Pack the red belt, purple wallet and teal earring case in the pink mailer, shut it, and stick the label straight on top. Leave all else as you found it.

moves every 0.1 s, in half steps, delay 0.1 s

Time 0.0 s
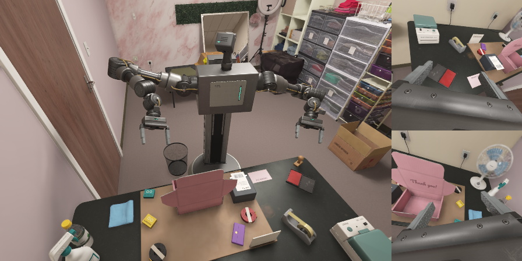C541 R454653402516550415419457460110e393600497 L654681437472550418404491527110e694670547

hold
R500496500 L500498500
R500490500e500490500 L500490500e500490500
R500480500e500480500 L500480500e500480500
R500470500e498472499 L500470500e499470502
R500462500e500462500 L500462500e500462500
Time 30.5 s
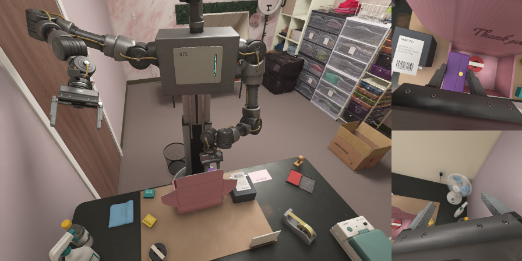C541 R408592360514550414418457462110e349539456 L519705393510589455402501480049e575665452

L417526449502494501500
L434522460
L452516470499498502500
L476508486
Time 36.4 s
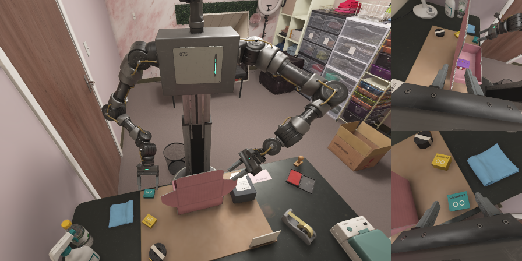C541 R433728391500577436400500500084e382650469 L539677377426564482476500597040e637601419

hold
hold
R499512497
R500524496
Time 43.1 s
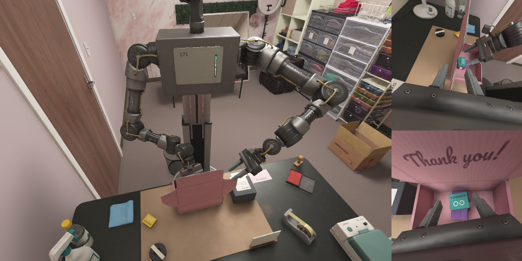C541 R500713382535575444413505452063e410660440 L539677377426564481476500597040e637601419

R468458509499454470500
R464468509502446464500
R460472508505442461500
R458472507507444462500
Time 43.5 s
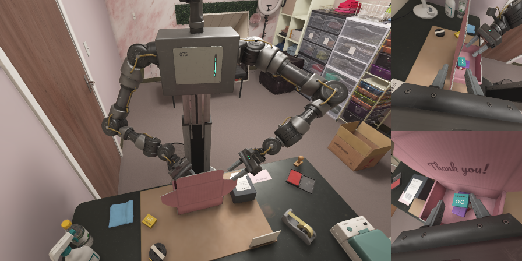C541 R493705383568563463438523425060e389649436 L539677377426564481476500597040e637601419

R455470504509446461500
R451468499516452461500
R448468494526468467500
R450470491536484474500
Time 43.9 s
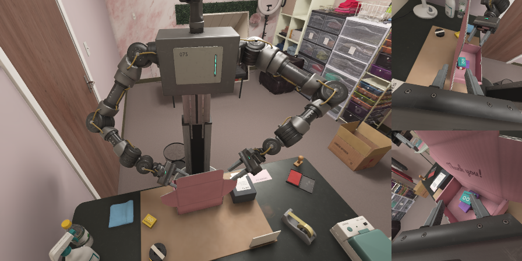C541 R484699383589544494472544414060e381639427 L539677377426564481476500597040e637601419

R453474488548500483500
R458478485557514493500
R462480482561520499500
R465482479562524501500
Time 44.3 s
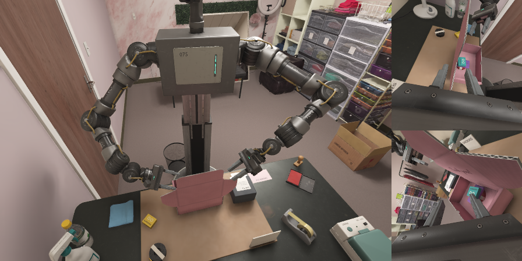C541 R475694380593537503472574439060e379635424 L539677377426564481476500597040e637601419

R467484474562524501500
R469486470564526502500
R470486466562526501500
R472486467561524503500
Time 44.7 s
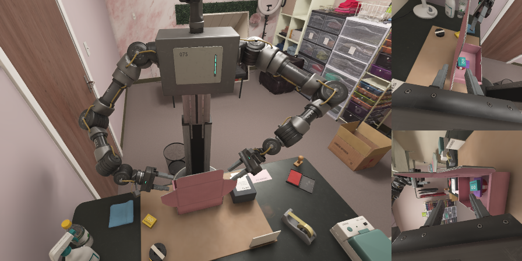C541 R469691375593537503464591478060e379634423 L539677377426564481476500597040e637601419

R473486465561524503500
R472484463562524501500
R472486463562524501500
R473486461561526503500
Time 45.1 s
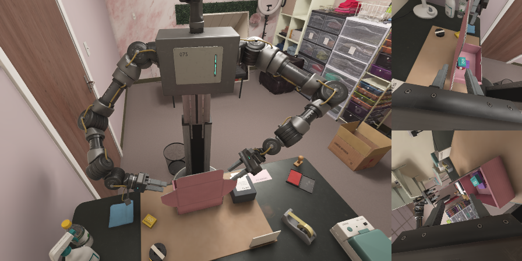C541 R462688367593537503464588532060e380632418 L539677377426564481476500597040e637601419

R476488462561526503500
R476490462562524501500
R480494459562524501500
R485500457561524503500
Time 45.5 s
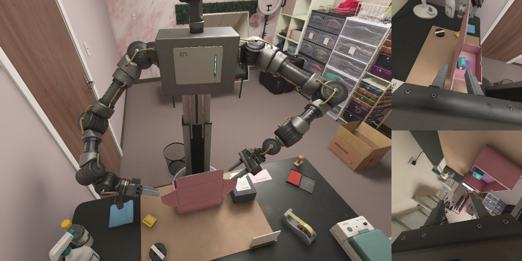C541 R457686359593537503472563572060e385630412 L539677377426564481476500597040e637601419

R490506455561524503500
R495510453562524501500e553472437
R499512454559524502500e557466434
R498512456555522503500e567466434
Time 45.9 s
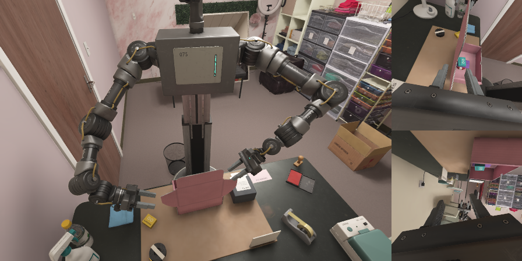C541 R456688349593537504487524596060e395624399 L539677377426564481476500597040e637601419

R498510462544518503500e568472443
R497508471532514502500e556482462
R498504484516508502500e532492480
L499500502
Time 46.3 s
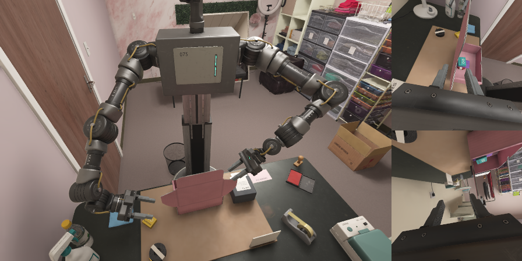C541 R455689343593537503497500600060e406620390 L539677377426564481476500597040e637601419

hold
hold
hold
L496506499500500500497
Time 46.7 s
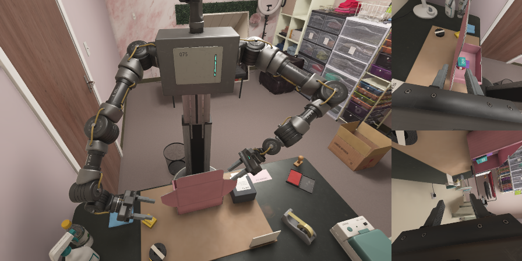C541 R455689343593538503497500600060e406620390 L539677377426564481476500597040e637601419

R502502501 L488510497500500500490
R506504502 L478518495
R512506503 L472524495
R522510505 L464530494
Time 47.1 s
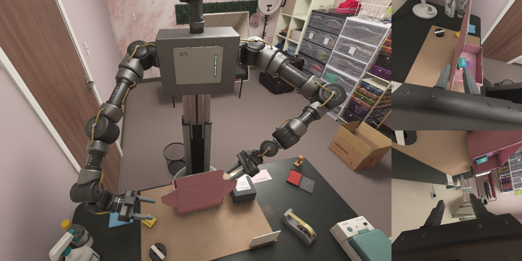C541 R457690343593538503497500600060e407621391 L535680376426564482476500597030e634604416

R529512508 L463532491
R535514510 L461534491e462524476
R536514508 L463532491
R531514508 L469526492
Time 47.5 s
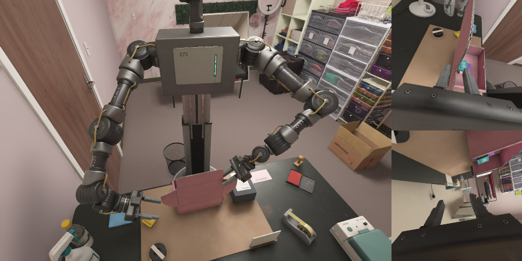C541 R462692344593538503497500600060e409623391 L528686374426564482476500597030e628608413

R521510506 L478520495
R510504502
L496502500
hold
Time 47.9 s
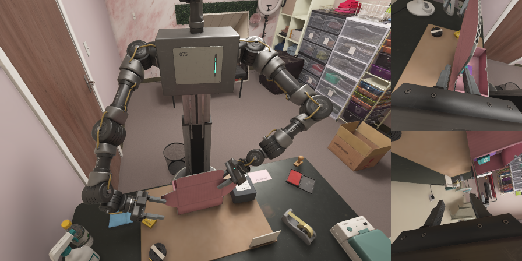C541 R466694345593538503497500600060e411625392 L524690373426564481476500597030e623612410

L500500500500500500470
hold
hold
hold
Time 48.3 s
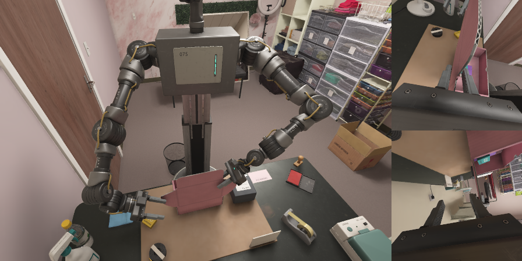C541 R466694345593538503497500600060e411625392 L524690373426564481476500597012e623612410

hold
hold
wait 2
R498500514500498500500e481510514
R497500529500496500500e458518528
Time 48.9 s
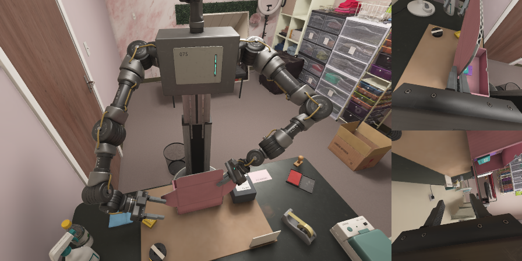C541 R466694345593538503497500600060e410626393 L524690373426564481476500597002e623612410

R495500543500492500500e448522539
R499498551500488500500e450518538
R509498558500486500500e463516533
R521498556501484498500e479514524
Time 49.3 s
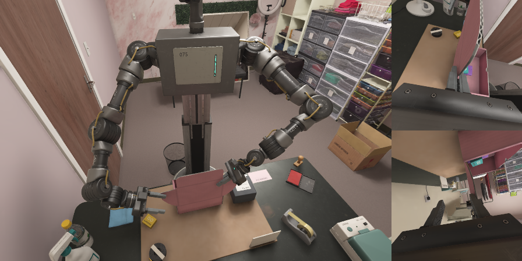C541 R466694354592538509490500600059e400630400 L524690374425564483478500597002e623612410

R534498550501484498500e497512514
R542500545501484498500e505514509
R546500536500488500500e513516505
R549500528500490500500e515516506
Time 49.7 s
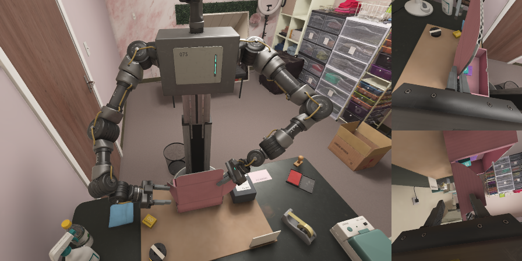C541 R472694364591538519479501598059e400633403 L524690374425564483478500598002e623612410

R547500523
R545500518
R539498509
R529498503501500498493
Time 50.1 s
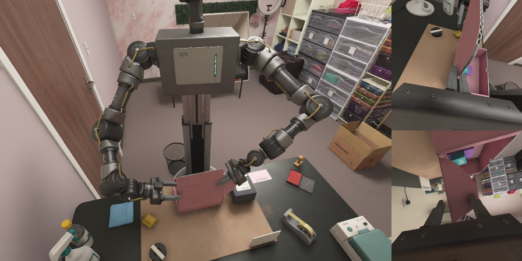C541 R482694369590538522476500597060e403636405 L524690373426564482476500597002e623612410

R517500494
R508500486500500500479
R505500483
R505500483500502500484
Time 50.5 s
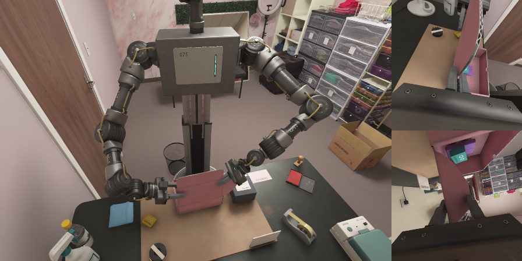C541 R485694367590537523476500597039e406635402 L524690373426564481475500597002e623612410

R504500484
R502500490500500500500
R500500494
hold
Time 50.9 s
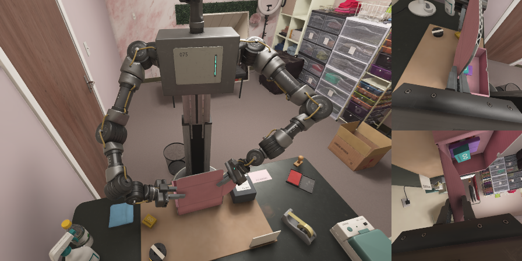C541 R486694365590537523476500597023e408634400 L524690373426564480475500597002e623612411

R499500497
R499500497500500500484
hold
hold
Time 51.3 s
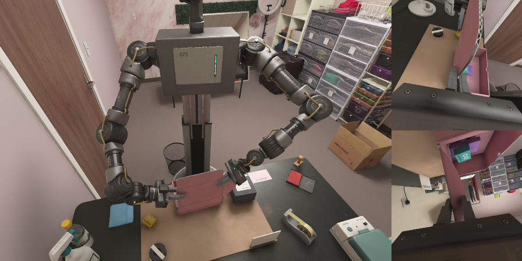C541 R486694365590537523475500597015e409634399 L524690373426564480475500597002e623612410

hold
R498500499499502502497
hold
hold
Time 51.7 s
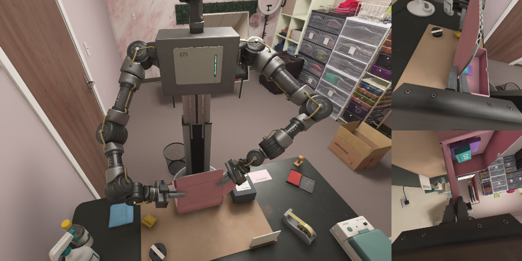C541 R486694365590537523475500597007e409634399 L524690373425564482476500597002e623612410

hold
L501500503500500500540
L501500503500500500540
L501500503500500500540
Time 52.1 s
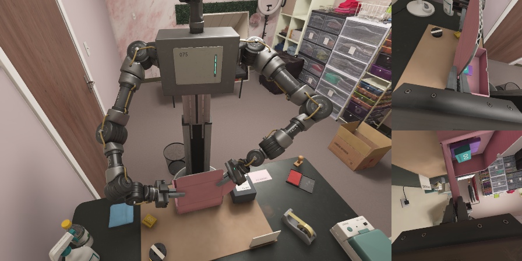C541 R486694365590537523475500597006e409634399 L524690374425564482476500597018e623612410

R500500500500502500500 L501498498500500500532
hold
hold
L509502506
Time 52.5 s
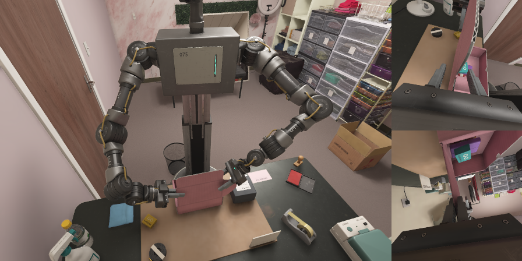C541 R486694365590537523476500597006e408634400 L524690373425564482476500597050e623612410

L527506513
L551512523
R502500501 L570516528
L569516537
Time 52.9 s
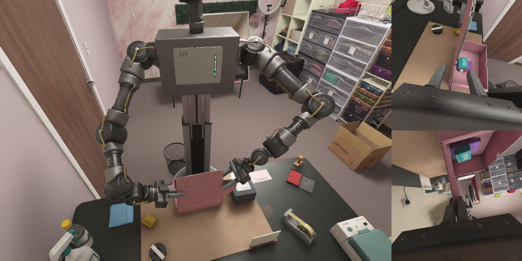C541 R485694365590537523476500597006e408634400 L533692377426564482476500597050e630611416

L553512541
L528508544
L503504546
L483502547
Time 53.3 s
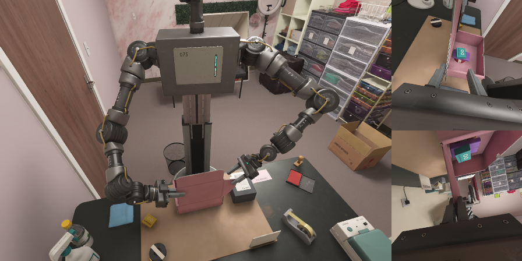C541 R486694365590537523475500597006e409634400 L540694386425564481476501597050e636611423

L472502543
L463502537e489512496
L458502530e481514488
R499500497494506500500 L454502523
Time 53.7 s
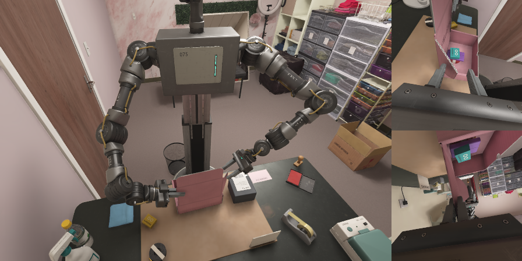C541 R486694365589537525473500596006e409633399 L535694392426564481476501597050e635613424

R499502504488506497500 L455504516
R497504514483506495500 L463506517
R496506520474504494500 L474510522500500500500
R494506526469502492500 L486516524
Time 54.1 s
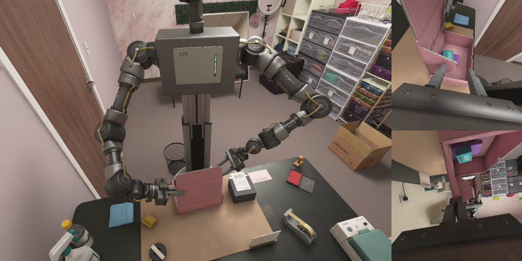C541 R485694368591537519475513596006e402637406 L526695397426564481476500597050e631618422

R494508530464502492500 L491520527
R494512530463502491500 L494524526
R494514530461502491500 L493524523
R492516529461500489500 L493526523
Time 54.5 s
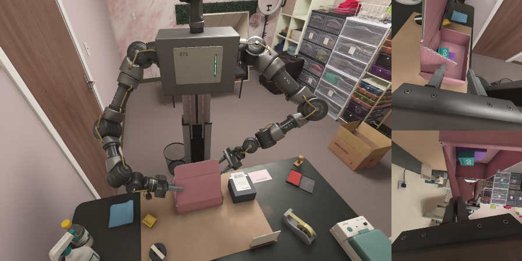C541 R483696374593535508477539589006e394642418 L525700402426564481476500597050e630622424

R494518530463500489500 L493528523
R496518526467500491500 L494528519
R497516523473500491500 L496524516
R498512514483500493500 L497516507
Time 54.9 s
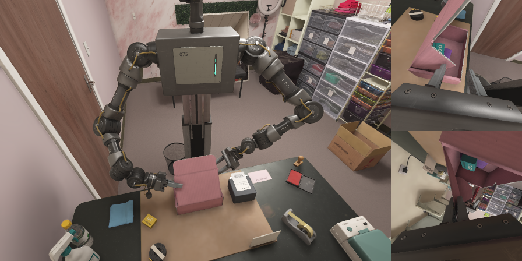C541 R482699379595531500480560577006e390645427 L524706406426564481476500597050e628626427

R499506508493500497500 L499506504
hold
L500500500
hold
L502496501
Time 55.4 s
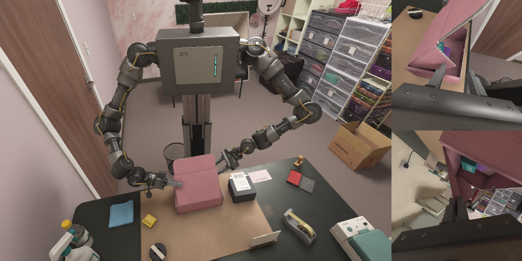C541 R482700380595530499481563575006e389645428 L524706407426564481476500597050e628627427

R500504504497500497500 L512480503501498498500
R501506507491500496500 L524460505501496496478
R501510509487500495500 L525432503504490491500e533452494
R500510511487500495500 L517410500507484483460
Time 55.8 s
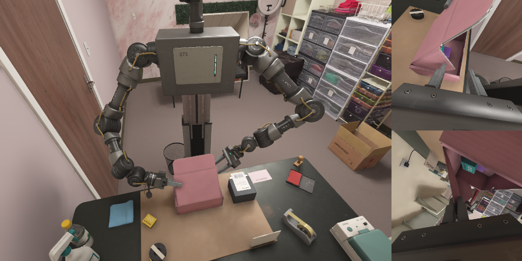C541 R482700380596529498481566573006e389646429 L526702407427565481474500597050e631624428

R499510508487500495500 L503400497508478480470
R499508508489500496500 L489404491508476480477
R498506506493500495500 L461428489504480484500
R499504504495500496500 L433456484502486490500e409476399
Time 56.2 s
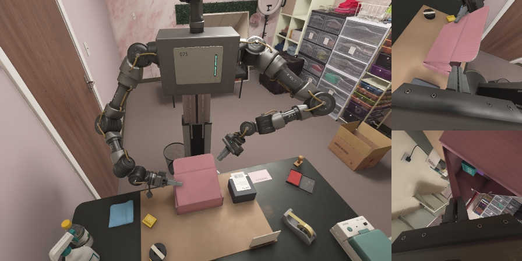C541 R481702382596526495483573566006e389647432 L527681407440576474459499591000e630611416

L406482482501492496500e384494402
L392498478499494502500e380508419
L387506480499496504500e380518439
L390506484499496504500
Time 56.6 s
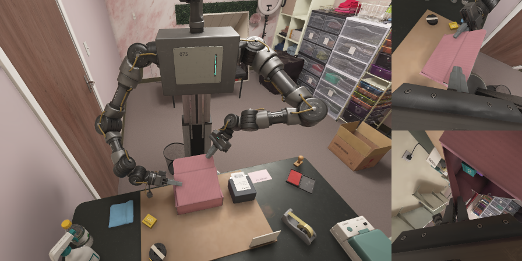C541 R481703383596526495484575564006e388647433 L507678403443577470454500589000e605612399

L412512493497496503500
L436520504497494503500
L464530520499492504500
L484538530499488504500
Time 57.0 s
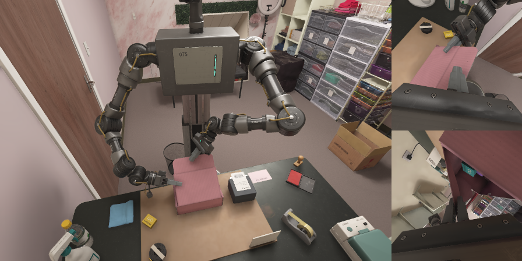C541 R481703383597525495484575564006e389647432 L490681402443575467450500587000e591620397

L494550532499484502500
R501500498501500498500 L495556528500480500500e489568548
R501500498499500497500 L497562518500476500500e481558542
R501500498497500497500 L499564508500476500500
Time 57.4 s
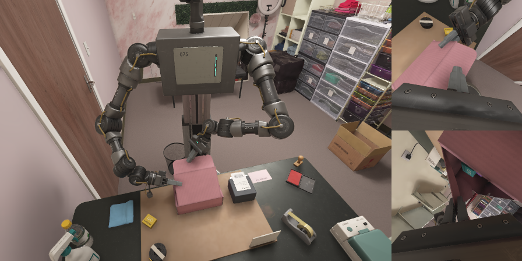C541 R481703383597526495483575564006e388647432 L489690407446574460441500581000e590631405

R500500500497502497500 L503564497500476500500
R500500500495502496500 L507560488500476500500
R500502500495502496500 L509554482503476499500
R501502503493502495500 L510546476503478499500
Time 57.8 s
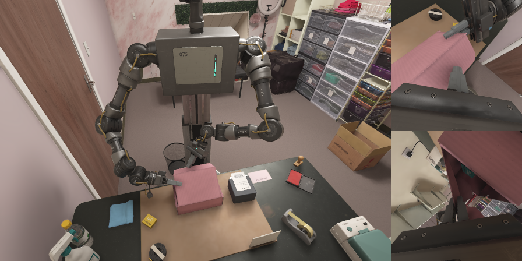C541 R481705384597524494484579559006e389647433 L488703406454574450427500568000e583640411

R500504506491500494500 L510538474501480498500
R499506508490500494500 L510534476500482500500
R498512510483500493500 L508532486500488500500
R499516513480500492500 L505530498501494498500
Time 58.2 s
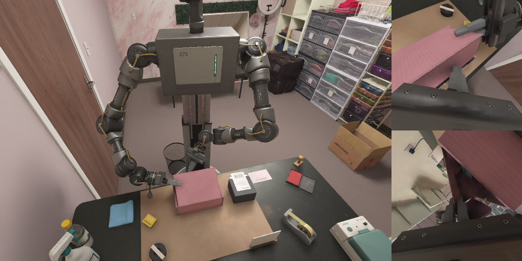C541 R481706384597522491486584553006e389649435 L489710401461574445418499558000e580643414

R498518514478498491500 L503524508
R498518514478498491500 L500514515
R497518514479498494500 L499494519
R497518512483498495500 L498472514497500503500
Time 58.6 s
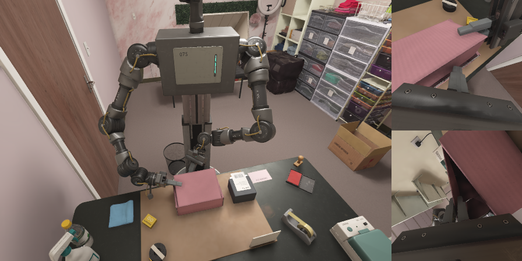C541 R480709386598515488491592538006e391650436 L489714404462575445418500557000e578645415

R498512510489498496500 L508452501494502504500e493474469
R499506504 L520444482491504505500e514474476
L537460463489504506500e549488496
L545484453489504506500e569502517
